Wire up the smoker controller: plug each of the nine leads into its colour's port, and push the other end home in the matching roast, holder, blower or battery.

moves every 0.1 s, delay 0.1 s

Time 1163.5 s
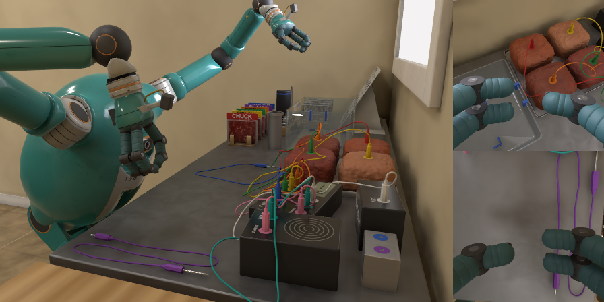C515 R465555415522597496474501403022t500480630i512519631m488519631e377503417 L560498567550566444425500434022t500520630i512480631m488481630e493506644

R464529490501506520500
R466537491501503512500
R471541493
R482537496500501501500
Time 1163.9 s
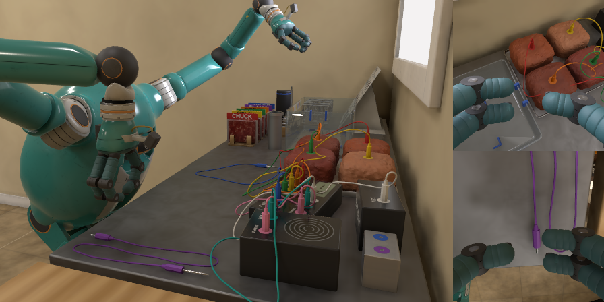C515 R449567411493600497466495406022t500480630i512519631m488519631e378502417 L560498566550566444425500434022t500520630i512480631m488481630e493506644

R491528498
R497515499
hold
hold
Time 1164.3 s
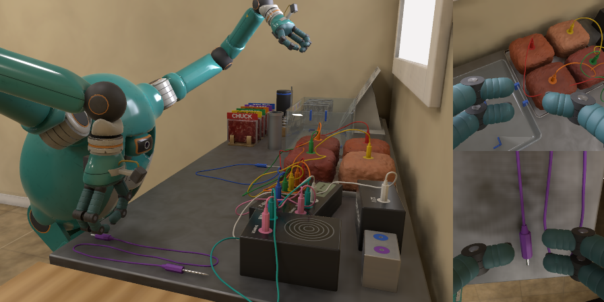C515 R443579410491600498466495406022t500480630i512519631m488519631e377500419 L560498566550566444425500434022t500520630i512480631m488481630e493506644

hold
R500501500
R499504500500499500500
R497505501
R497505501
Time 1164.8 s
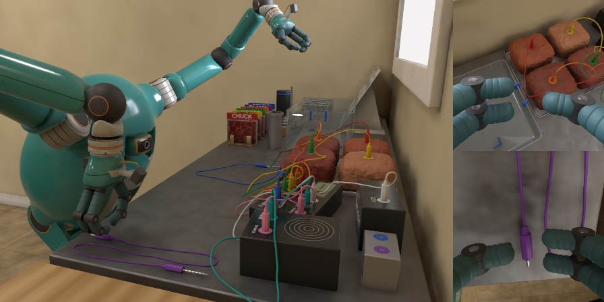C515 R443580410492600498466495406022t500480630i512519631m488519631e376500419 L560498567550566444425500434022t500520630i512480631m488481630e493506644

R498505501500499499500
R498505501
R498504501
R499504501
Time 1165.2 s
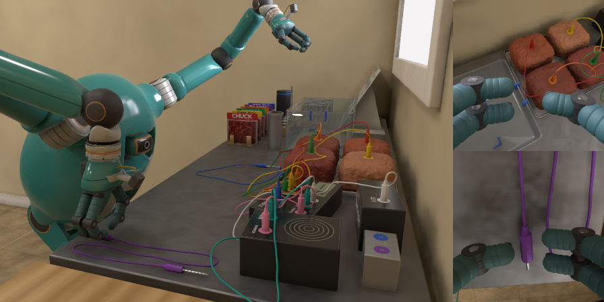C515 R442582410492600498467495406022t500480630i512519631m488519631e376499419 L560498567550566444425500434022t500520630i512480631m488481630e493506644

R500505500
R500505500
R500505500
R500504500
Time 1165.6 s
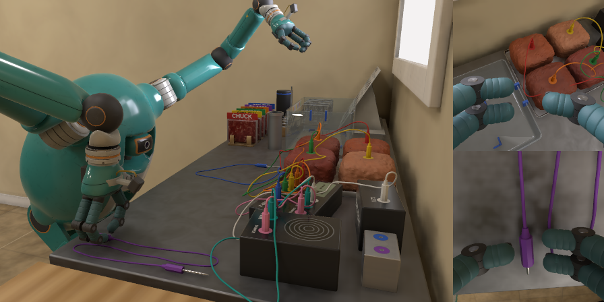C515 R442585410492600497467495406022t500480630i512519631m488519631e376500419 L560498567550566444425500434022t500520630i512480631m488481630e493506644

R500504500
R500505500
R500505500
R500505500
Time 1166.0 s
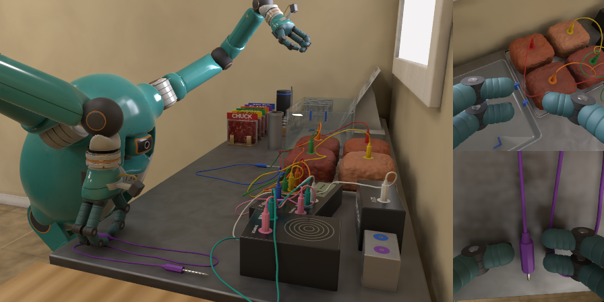C515 R442587410493600497467495406022t500480630i512519631m488519631e377500419 L560498567550566444425500434022t500520630i512480631m488481630e493506644

R500500500
hold
hold
hold
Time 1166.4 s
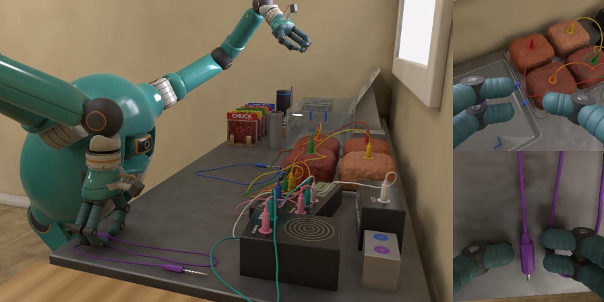C515 R442587410493600497467495406022t500480629i512519630m488519631e377500419 L560498566550566444425500434022t500520630i512480631m488481630e493506644

Ri500501501
hold
Rt500505500i500495500m500495500
R500501501500499500500
Rm500495500
Rt500503500i500495500m500495500
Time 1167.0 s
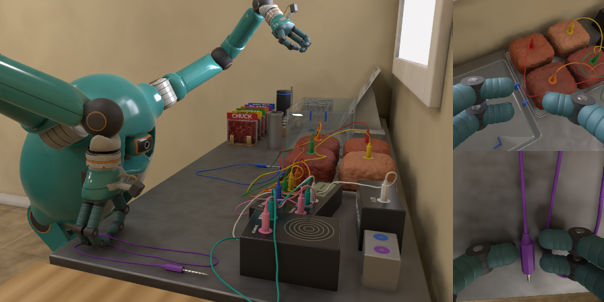C515 R442587410493600497468495405016t500483630i512516630m488517631e377500419 L560498567550566444425500434022t500520630i512480631m488481630e493506644

Rt500503500i500496501m500495500
Ri500496501m500495500
Rt500503500i500496501m500495500
Rt500499500i500495501m500500499
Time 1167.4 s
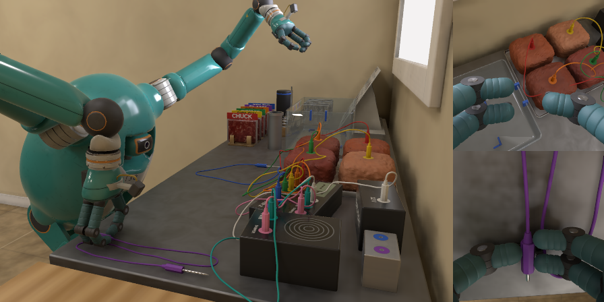C515 R442586411493600497468495405008t500486630i512512630m488511631e377500419 L560498567550566444425500434022t500520630i512480631m488481630e493506644

Rt500503498i500497499m500497498
Rt500512492i500491495m500490494
Rt500519487i500486491m500484491
Rt500519487i500485491
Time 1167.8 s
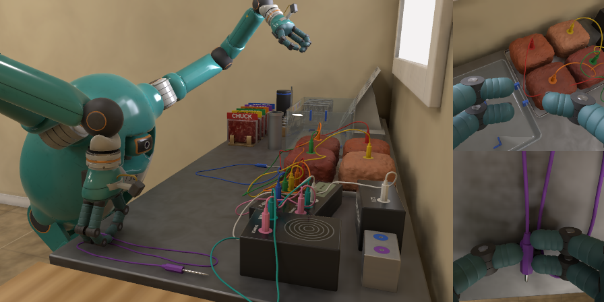C515 R442586411493600497468495405005t500487629i512509630m488510630e377500419 L560498567550566444425500434022t500520630i512480631m488481630e493506644

Rm500484491
Rt500519486i500484490m500483490
hold
hold
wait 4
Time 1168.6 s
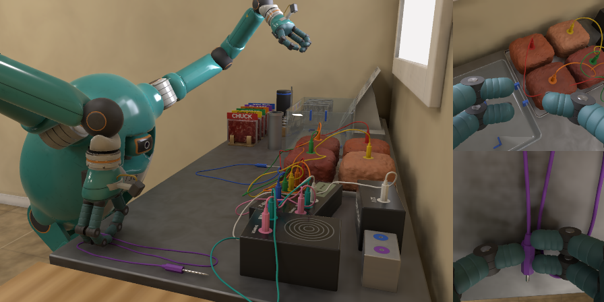C515 R442587411493600497468495405003t500489629i512509630m488510630e377500419 L560498567550566444425500434022t500520630i512480631m488481630e493506644

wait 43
R503487501
R507472502502498498500
R515463502505495492500
R522462503507493487500
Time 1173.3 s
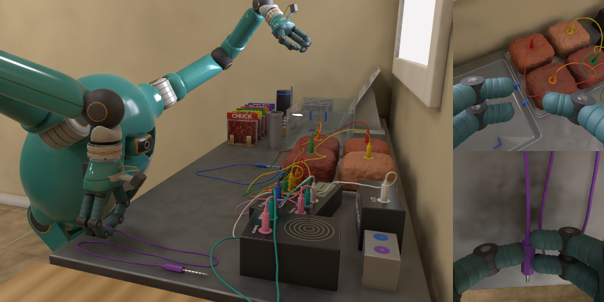C515 R443581411494600498469497405003t500489629i512509630m488510630e376499420 L561498566550566444425500434022t500520630i512480631m488481630e493506644

R527466503508492483500
R530471503509491481500
R531475504509491479500
R531480504508492477500
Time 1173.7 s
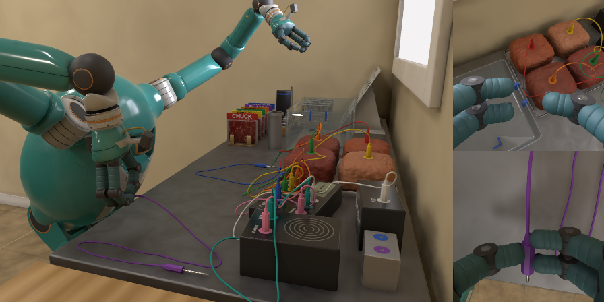C515 R455566413517598511482514403003t500489629i512509630m488510630e372500420 L560498567550566444425500434022t500520630i512480631m488481630e493506644

R530484504507492476500
R529486504506493476500
R529488504505495475500
R530490504503497474500
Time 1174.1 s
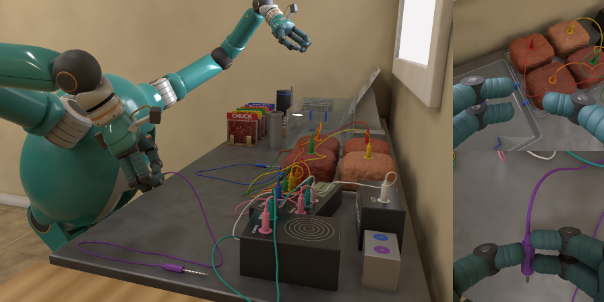C515 R469558415548584526502528404003t500489629i512509630m488510630e369504419 L560498567550566444425500434022t500520630i512480631m488481630e493506644

R530492504501498473500
R531494504500500473500
R532495505498503474500
R531497505496505476500
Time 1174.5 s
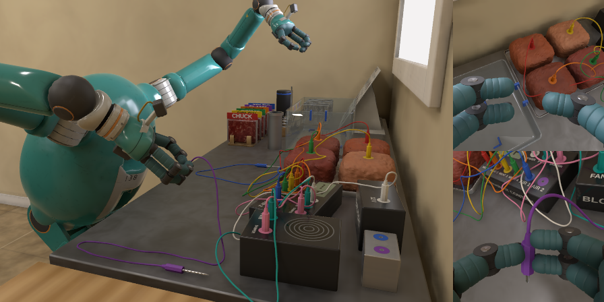C515 R484554417576558530516528405003t500489629i512509631m488510630e367508417 L560498567550566444425500434022t500520630i512480631m488481630e493506644

R525499504496505481500
R520500503496505486500
R517499502496506489500
R516500502496506490500
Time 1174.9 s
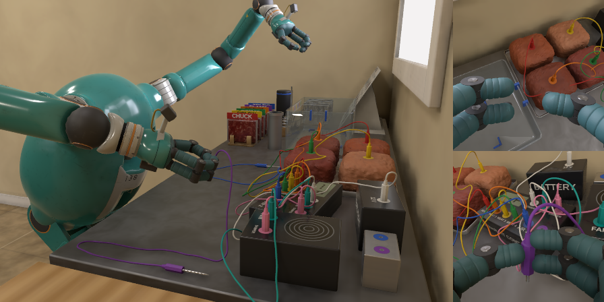C515 R496552419591535521516517403003t500489629i512509631m488510630e370515413 L560498567550566444425500434022t500520630i512480631m488481630e493506644

R516502502496505491500
R515503503496505493500
R514503503497505495500
R513503503497505495500
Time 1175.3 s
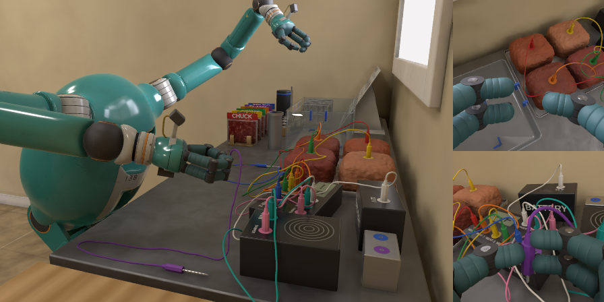C515 R503553420597523512510509401003t500489629i512509631m488510630e374522410 L560498566550566444425500434022t500520630i512480631m488481630e493506644

R514503502496505495500
R516503503496506494500
R524508502494509493500
R533512504492511493500e562466499
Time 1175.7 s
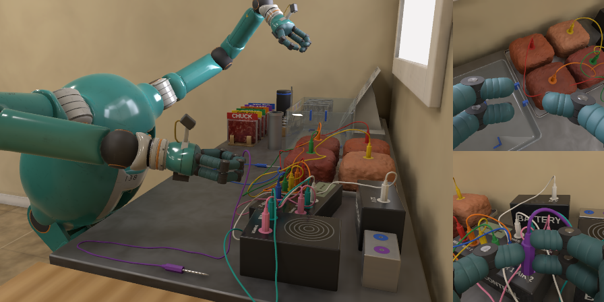C515 R509554421598517504504504400003t500489629i512509631m488510630e381524408 L560498567550566444425500434022t500520630i512480631m488481630e493506644

R532516504492510494500e563479501
R525521502495508496500e549496501
R513513500
hold
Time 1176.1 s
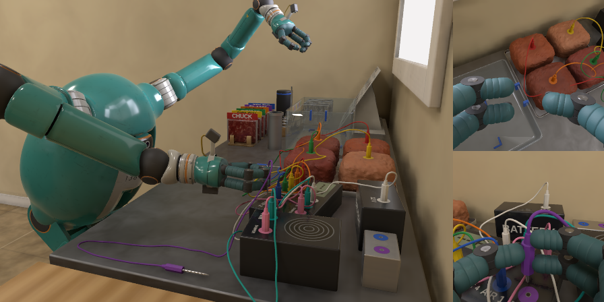C515 R522560422599506488488493401003t500489629i512509631m488510630e406515408 L561498567550566444425500434022t500520630i512480631m488481630e493506644

R500499500499500500500
hold
hold
hold
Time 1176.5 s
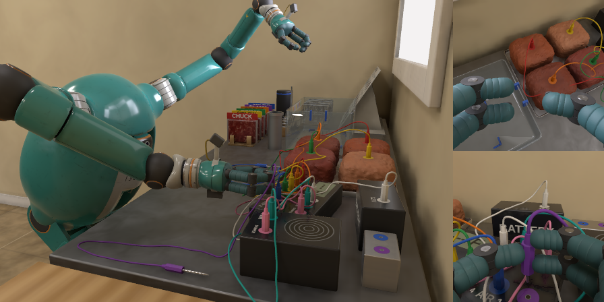C515 R523561422599505487488492401003t500489629i512509631m488510630e408515408 L560498567550566444425500434022t500520630i512480631m488481630e493506644

hold
hold
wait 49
R499506499
R499511499
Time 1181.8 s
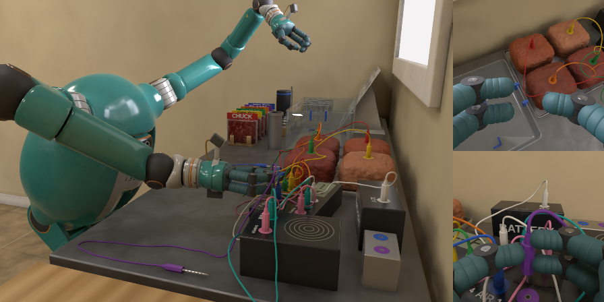C515 R523561422599505487488492401003t500489629i512509631m488510630e408515408 L560498567550566444425500434022t500520630i512480631m488481630e493506644

R500510499e502507498
R500507500e501507498
R500506500e502505499
R500505500e501505499
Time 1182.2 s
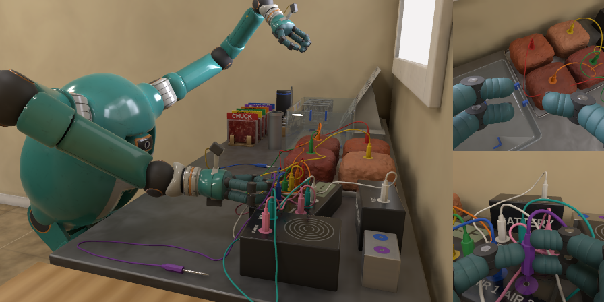C515 R523566422599506487488492401003t500489629i512509631m488510630e409517408 L560498566550566444425500434022t500520630i512480631m488481630e493506644

R500506500e501505499
R500506499e501504499
R500505499
hold
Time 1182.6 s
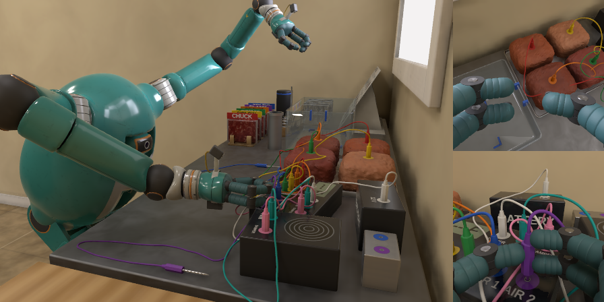C515 R523567422599505487488492401003t500489629i512509631m488509630e409519407 L560497567550566444425500434022t500520630i512480631m488481630e493506644

hold
hold
hold
R500506499
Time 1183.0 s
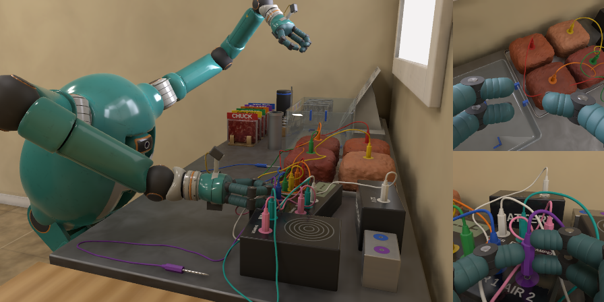C515 R523568422599505487488492401003t500489629i512509631m488509630e409519407 L560498567550566444425500434022t500520630i512480631m488481630e493506644

R500510499500501501500
R499513499e501507498
R499517499501500503500
R499520499
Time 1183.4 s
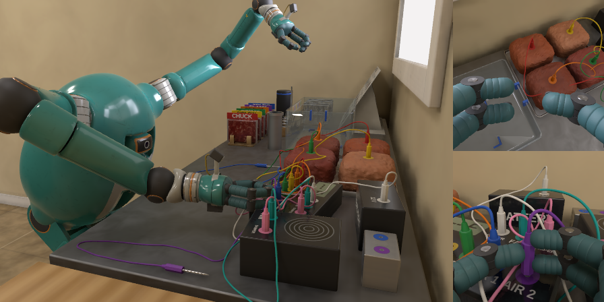C515 R523569422599505486487492401003t500489629i512509631m488509630e410521407 L560497567550566444425500434022t500520630i512480631m488481630e493506644

R499519499
R499520498501500503500
R499518498
R500511499501500502500
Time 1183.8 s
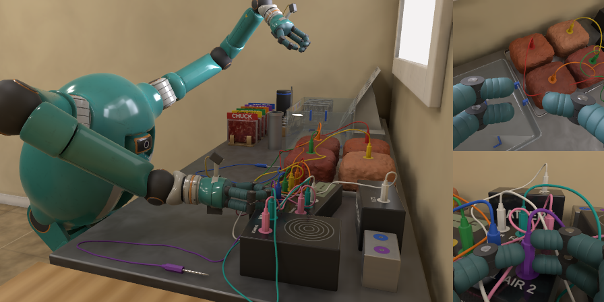C515 R523570422599505486487492401003t500489629i512509631m488509630e410522407 L560497567550566444425500434022t500520630i512480631m488481630e493506644

R500503499500500501500
R501502499500500500500
R501502499
hold
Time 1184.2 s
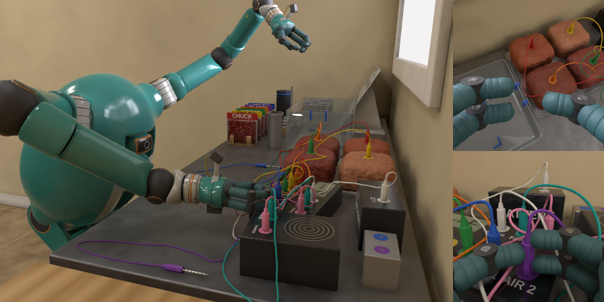C515 R523570422599506487487492401003t500489629i512509631m488509630e410521407 L560498567550566444425500434022t500520630i512480631m488481630e493506644

hold
R500500500
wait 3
Rt500519486i500483489m500482489
Rt500515489i500487492m500487492
Rt500504497i500498497m500498497
Rt500493501i500508499m500508500
Rt500490502i500510500m500510501
